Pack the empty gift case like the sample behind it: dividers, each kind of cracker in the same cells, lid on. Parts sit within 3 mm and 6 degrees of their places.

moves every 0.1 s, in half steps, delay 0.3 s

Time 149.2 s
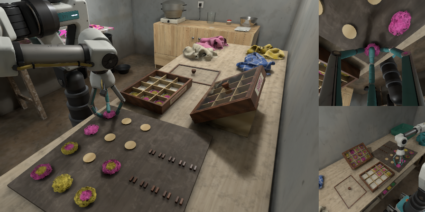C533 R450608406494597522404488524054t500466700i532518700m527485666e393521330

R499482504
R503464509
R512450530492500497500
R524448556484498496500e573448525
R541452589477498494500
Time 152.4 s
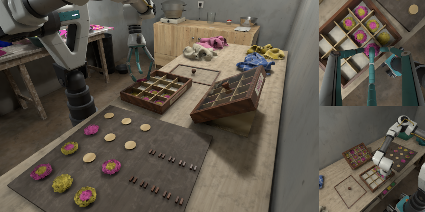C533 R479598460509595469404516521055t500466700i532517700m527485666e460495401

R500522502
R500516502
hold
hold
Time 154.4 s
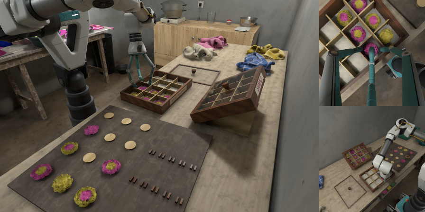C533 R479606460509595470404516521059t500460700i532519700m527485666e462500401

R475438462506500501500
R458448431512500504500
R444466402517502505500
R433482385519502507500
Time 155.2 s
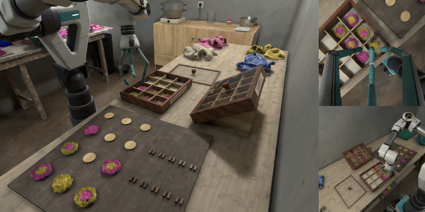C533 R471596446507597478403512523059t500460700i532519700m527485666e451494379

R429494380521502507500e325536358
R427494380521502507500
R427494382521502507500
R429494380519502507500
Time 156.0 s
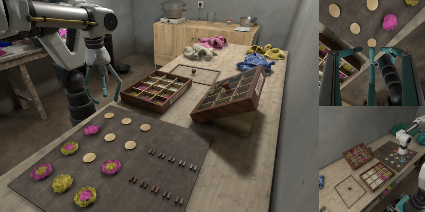C533 R446594404499600505404498527059t500460700i532519700m527485666e389507331

R478538468
R494530489
hold
hold
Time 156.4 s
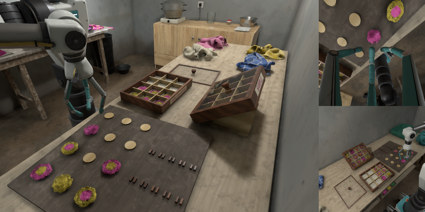C533 R437598390497599514404493527059t500460700i532519700m527485666e369514328

hold
hold
Rt500498500i504502500
hold
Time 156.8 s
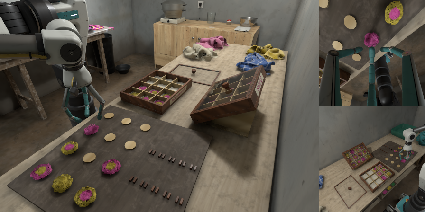C533 R437601389496599514404493527059t500460700i532519700m527485666e368515328

hold
hold
hold
hold
hold
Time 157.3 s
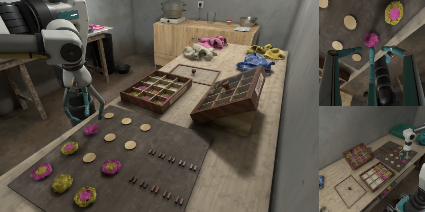C533 R437601389496599514404493528063t500458700i536521700m527485666e368515328

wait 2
R503506494
R506514485
R510524477
R512530474
R509532479
R506528489
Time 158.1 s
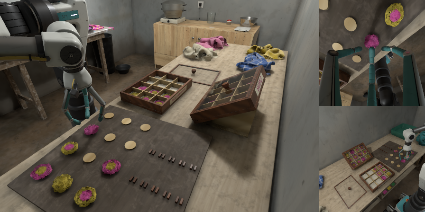C533 R437602388496599514404493528063t500458700i536521700m527485666e368516328

R501518496
R500508502
hold
hold
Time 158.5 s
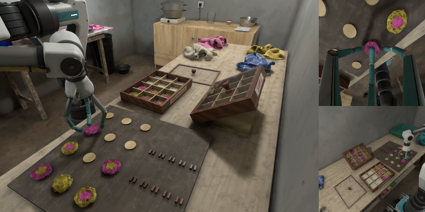C533 R439607384496599514404492527063t500458700i536521700m527485666e368518328

hold
R500498502t500506500i494497500
hold
Rt500506500i494497500
Rt500504500i497498500
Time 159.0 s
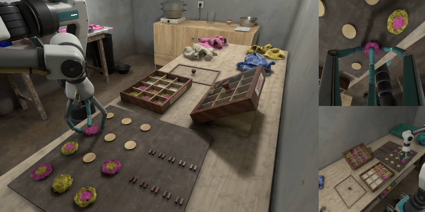C533 R439608384496599514404493527062t500459700i535520700m527485666e368519328

Rt500507500i495496500
Rt500507499i494494499
Rt500508499i494493499
Ri496491499
hold
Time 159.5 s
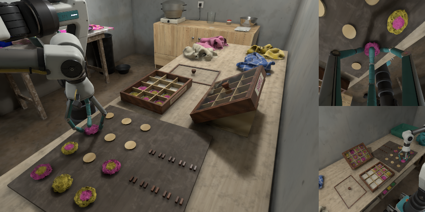C533 R439608384496599514404493528055t500466700i531519700m527485666e368519328

Rt500505499
hold
hold
R501484504
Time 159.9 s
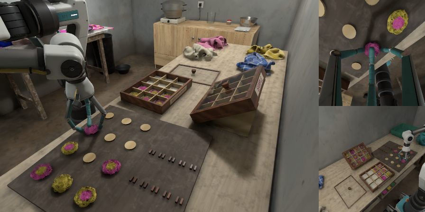C533 R439608384496599514404493528054t500467700i532519701m527485666e368519328

R505468507498500500500
R524454526494500499500
R547450550490500498500e582462506
R574458574486498496500e629450516
R589470590483500495500
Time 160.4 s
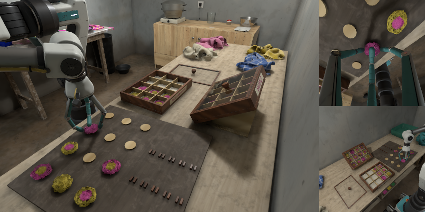C533 R439606384496599514404493528055t500466700i532518701m527485666e368518328

R596476598481500495500
R600480602481500495500
R600480602481500493500
R600482602481500493500e661462587
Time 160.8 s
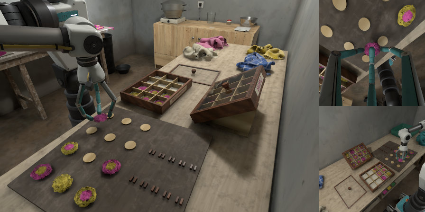C533 R451599395498600506404497528055t500466700i532518701m527485666e394509332

R600482602481500493500e651462600
R600482602481498495500e639464608
R600482602481498495500e628470617
R600484602481498493500
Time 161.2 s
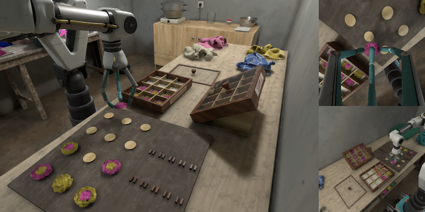C533 R468597410501600494404503528055t500466700i532518701m527485666e422502346

R602484602481500493500
R602484602481500493500
R600482602481500493500
R600482602481500493500
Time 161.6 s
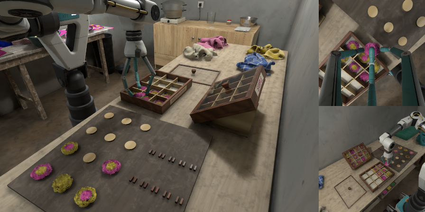C533 R483594424503599485404507527055t500466700i532518701m527485666e439498361

R600482602481498493500
R598486600481498493500
R589498590483498493500
R575514578485500494500
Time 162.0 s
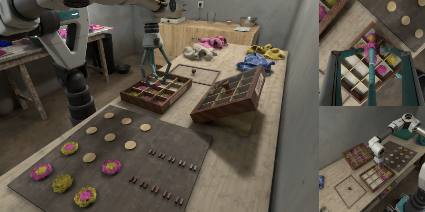C533 R499592439506596474404512526055t500466700i532518701m527485666e454497383

R551530552
R526536528
R509528509
R502516502
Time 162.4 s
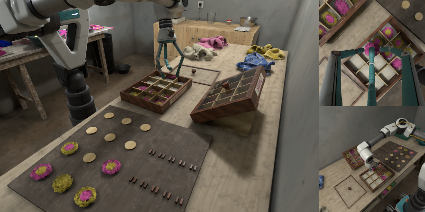C533 R515591453508593465404517524055t500466700i532518701m527485666e463499406

hold
hold
hold
hold
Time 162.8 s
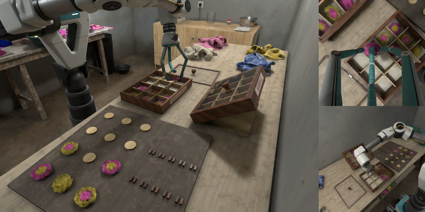C533 R518596457509592463405519524055t500466700i532518701m527485666e465503412

hold
R498498500498500500500
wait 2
R498498502
hold
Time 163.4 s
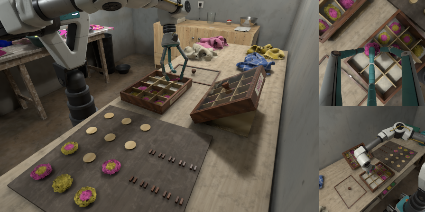C533 R518596457509592462405519523055t500466700i532518701m527485666e465503413

hold
hold
hold
R498498500
R496498499
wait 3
R498508500
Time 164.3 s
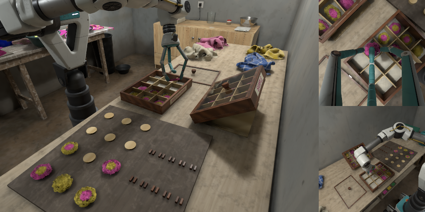C533 R518596457509592462405519523055t500466700i532518701m527485666e465503413

R498518500
R496530497
R496536497
R496538497
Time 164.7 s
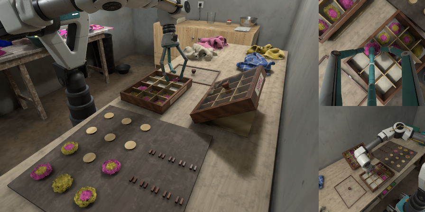C533 R518597456509592462405519523055t500466700i532518701m527485666e465503412

R496534499
R498528502
R498522502
R498516500
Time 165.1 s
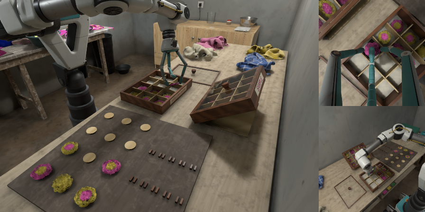C533 R518604456509592462405519523055t500466700i532518701m527485666e466507413

R498508500
hold
hold
hold
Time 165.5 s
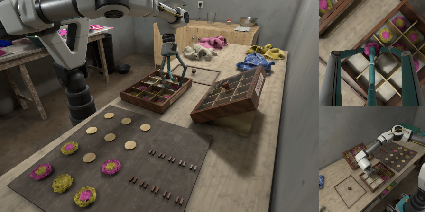C533 R518607456509592462405519523055t500466700i532518701m527485666e466508413

Rt500494500i504502500
Ri505503500
Rt500493500i506503500
Rt500497500i502502500
Rt500501500
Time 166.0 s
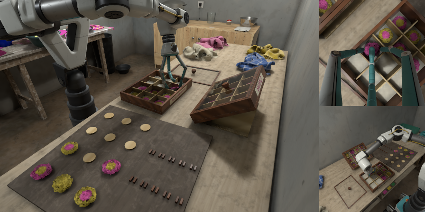C533 R518607456509592462405519523056t500465700i533518701m527485666e466509413

Ri500501500
Ri499501500
Ri498500500
Ri498500500
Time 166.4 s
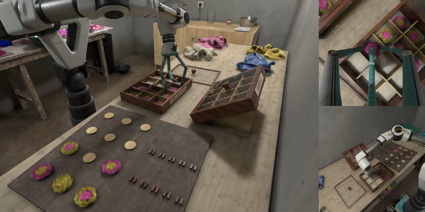C533 R518607456509592462405519523062t500459700i535520700m527485666e466509413

Ri499499500
Ri500500499
Ri501500500
Rt500499500i501500500
Ri501500500
R498490502
R498474502
R494454489502500500500
R484440469504500501500
R471442439508500501500
R453458408512500504500e461460381
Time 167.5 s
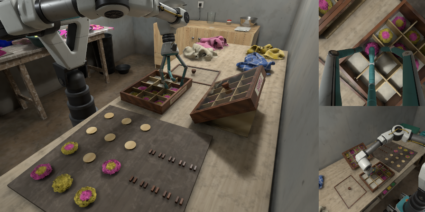C533 R518605456509592462405519523061t500460700i534520700m527485666e466507412

R443476384516500504500
R436486373517502505500
R433492368517502505500
R433492368517502505500
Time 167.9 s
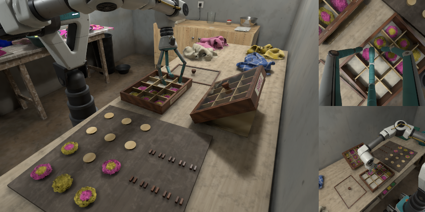C533 R513597446509594466404517524061t500460700i534520700m527485666e460500395

R433494368517500505500
R435494371517500507500
R435494371517500507500e388508374
R434494373515502506500e380512383
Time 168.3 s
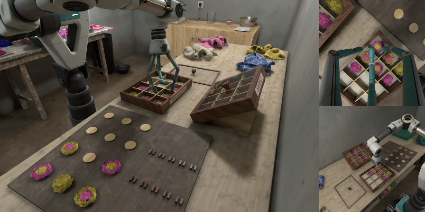C533 R504596428507596475404514526061t500460700i534520700m527485666e451499376

R437494371516502504500e373516392
R437494371516502504500
R437494371517502505500
R436494373517500505500
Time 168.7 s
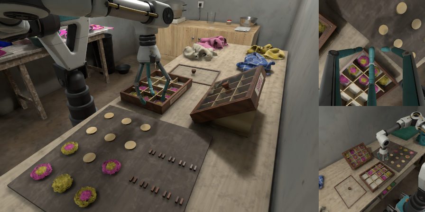C533 R492595404504599486404508527061t500460700i534520700m527485666e428500350

R437494371517500505500
R437494371516500504500
R437494371515502506500e379528459
R437494371516502504500e383528468
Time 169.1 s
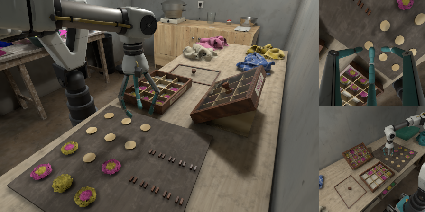C533 R483595386502600494404504528061t500460700i534520700m527485666e411504339

R440500378516502504500e396530476
R442512386514500504500e412532483
R455524412512500504500
R472536445
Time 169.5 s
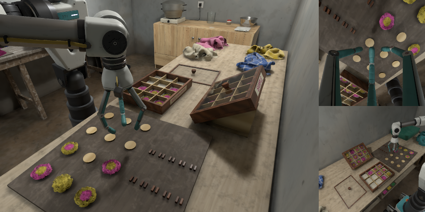C533 R472594365499600504404498529061t500460700i534520700m527485666e390509331

R487536476
hold
hold
hold
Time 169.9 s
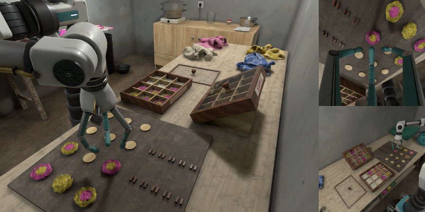C533 R464599349497599512404494529061t500460700i534520700m527485666e378514329

hold
hold
R499498504
hold
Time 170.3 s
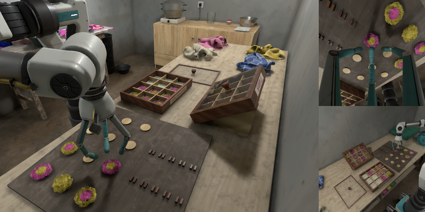C533 R464601348497599511404494529061t500460700i534520700m527485666e378515329

R501498506
hold
hold
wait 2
Rt500498500i502501500
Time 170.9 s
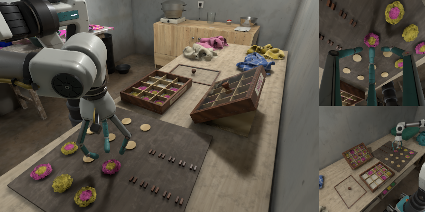C533 R464601349497599511404494529062t500459700i535521700m527485666e378515329

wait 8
R501506492
R505514483
R506524475
R508530473
R505530481
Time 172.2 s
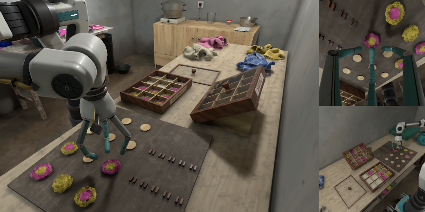C533 R464601348497599511404494529063t500458700i536521700m527485666e379515329

R504528488
R501518496
hold
hold
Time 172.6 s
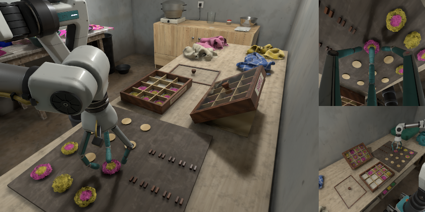C533 R465607343497599512404494529063t500458700i536521700m527485666e380518328

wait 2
Rt500507500i494496500
hold
Rt500507500i494496500
Rt500505499i496498499
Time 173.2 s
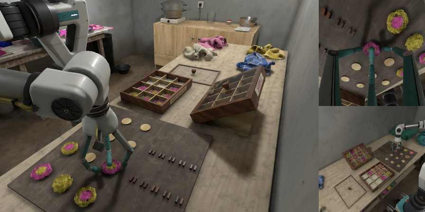C533 R465608343497599511404494529063t500458700i536521700m527485666e380518328

Rt500506499i494496499
Rt500508499i493495499
Ri494493499
Ri495491499
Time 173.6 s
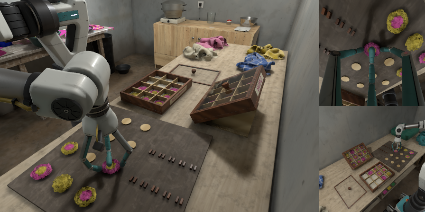C533 R465608343497599511404494529056t500465700i531519700m527485666e380518328

Rt500505499
hold
hold
R499480504
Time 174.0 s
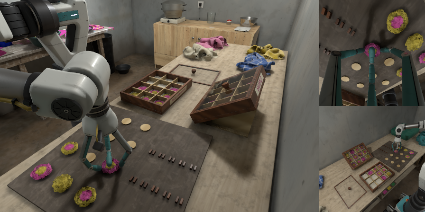C533 R465608343497599511404494529054t500467700i531519700m527485666e380518328

R502464512
R512452542496500499500
R523452578490500498500e529468506
R533460614486500498500e551466510
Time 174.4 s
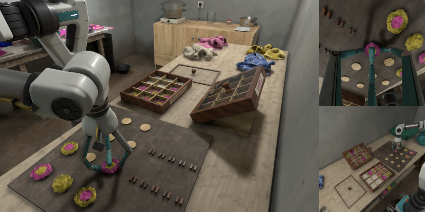C533 R465608343497599511404494529054t500467700i532519700m527485666e380518328

R538472635484500498500e574460517
R541478644484500498500e588468521
R543482646484500496500e597464529
R540484648484502496500
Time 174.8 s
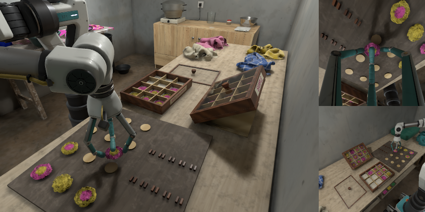C533 R468601352498600508404496529054t500467700i532519700m527485666e384514329

R540484648483502495500
R540482650483502495500
R542484648484500496500
R542484648484500496500
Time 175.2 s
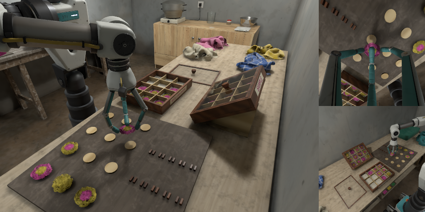C533 R477598378500600497405501530054t500467700i532519700m527485666e405506336

R542484648484500496500e629464598
R540484648484500496500
R540484648483500495500
R540486648483502495500
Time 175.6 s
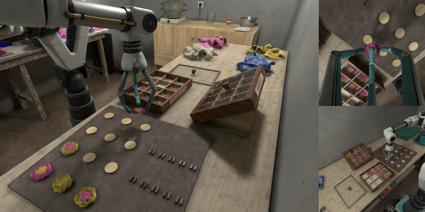C533 R484595401502599487405506530054t500467700i532519700m527485666e427500349

R542484648483502495500
R542484648484502496500
R540486648484500496500
R540486648484500496500
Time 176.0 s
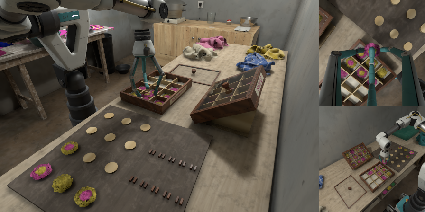C533 R490593421504598479405510529054t500467700i532519700m527485666e442496365

R541488646484500496500
R538498635484500496500
R534512621486500496500
R522528584490500497500
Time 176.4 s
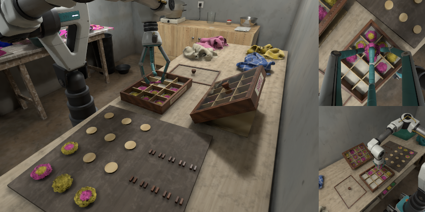C533 R498591447506595469406515529054t500467700i532519700m527485666e459495396

R511538546e522548552
R504532517e514544512
hold
hold
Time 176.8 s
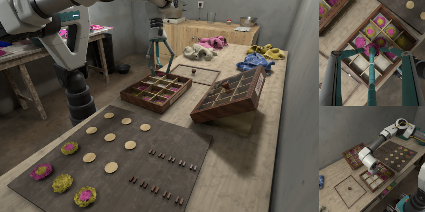C533 R504593464507592462406519528054t500467700i532519700m527485666e464499415

hold
hold
hold
hold
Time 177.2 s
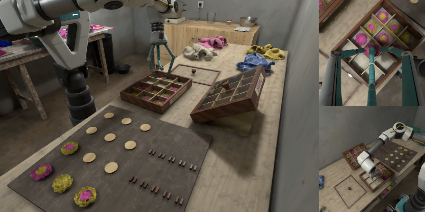C533 R504596465508592462406519528054t500467700i532519700m527485666e465502415

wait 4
R498498498
hold
hold
hold
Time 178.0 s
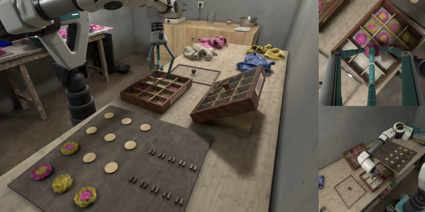C533 R504596465508592462406520528054t500467700i532519700m527485666e465502415

hold
R498508502
R498520502498498500500
R498532502e506528499
R498538502e509542495
